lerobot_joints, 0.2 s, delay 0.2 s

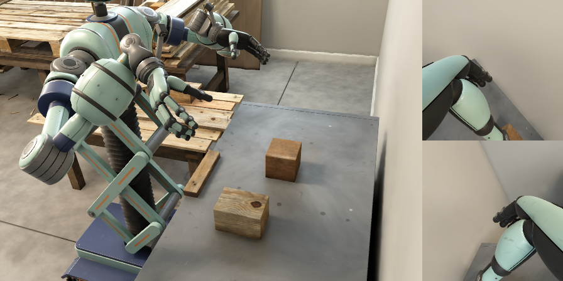R joints 70 65 -36 128 32 -110 133, 541 -401 354, 86 8 -50, 9 -100 0, 96, tips 15 -12 123, 21 106 124, 4 106 125, -13 107 122. L joints 61 34 -46 141 24 -102 145, 512 72 272, 60 -72 -34, -70 -68 22, 96, tips 15 12 123, 21 -106 124, 4 -106 125, -13 -107 122. Torso joints 358. Camera 850 -1058 788, -33 75 -58, 93 35 -8
{"right_j1.pos": 69.9, "right_j2.pos": 65.3, "right_j3.pos": -35.8, "right_j4.pos": 128.4, "right_j5.pos": 32.2, "right_j6.pos": -110.2, "right_j7.pos": 133.3, "right_grip.pos": 100, "right_thumb_x.pos": 14.9, "right_thumb_y.pos": -12.0, "right_thumb_z.pos": 123.1, "right_index_x.pos": 21.1, "right_index_y.pos": 105.6, "right_index_z.pos": 124.2, "right_middle_x.pos": 3.9, "right_middle_y.pos": 106.3, "right_middle_z.pos": 125.3, "right_ring_x.pos": -12.5, "right_ring_y.pos": 106.7, "right_ring_z.pos": 121.6, "left_j1.pos": 60.6, "left_j2.pos": 33.6, "left_j3.pos": -46.1, "left_j4.pos": 141.1, "left_j5.pos": 24.1, "left_j6.pos": -102.0, "left_j7.pos": 144.8, "left_grip.pos": 100, "left_thumb_x.pos": 15.0, "left_thumb_y.pos": 12.0, "left_thumb_z.pos": 123.1, "left_index_x.pos": 21.1, "left_index_y.pos": -105.6, "left_index_z.pos": 124.2, "left_middle_x.pos": 4.0, "left_middle_y.pos": -106.2, "left_middle_z.pos": 125.3, "left_ring_x.pos": -12.6, "left_ring_y.pos": -106.9, "left_ring_z.pos": 121.5, "t1.pos": 357.9}

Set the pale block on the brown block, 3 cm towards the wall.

{"right_j1.pos": 64.3, "right_j2.pos": 61.2, "right_j3.pos": -42.8, "right_j4.pos": 125.2, "right_j5.pos": 30.1, "right_j6.pos": -111.2, "right_j7.pos": 135.2, "right_grip.pos": 100, "right_thumb_x.pos": 14.9, "right_thumb_y.pos": -12.0, "right_thumb_z.pos": 123.1, "right_index_x.pos": 21.1, "right_index_y.pos": 105.6, "right_index_z.pos": 124.3, "right_middle_x.pos": 3.9, "right_middle_y.pos": 106.3, "right_middle_z.pos": 125.3, "right_ring_x.pos": -12.6, "right_ring_y.pos": 106.7, "right_ring_z.pos": 121.6, "left_j1.pos": 60.6, "left_j2.pos": 33.6, "left_j3.pos": -46.1, "left_j4.pos": 141.1, "left_j5.pos": 24.0, "left_j6.pos": -102.0, "left_j7.pos": 144.7, "left_grip.pos": 100, "left_thumb_x.pos": 15.0, "left_thumb_y.pos": 12.0, "left_thumb_z.pos": 123.1, "left_index_x.pos": 21.1, "left_index_y.pos": -105.6, "left_index_z.pos": 124.2, "left_middle_x.pos": 4.0, "left_middle_y.pos": -106.2, "left_middle_z.pos": 125.3, "left_ring_x.pos": -12.6, "left_ring_y.pos": -106.9, "left_ring_z.pos": 121.5, "t1.pos": 358.0}
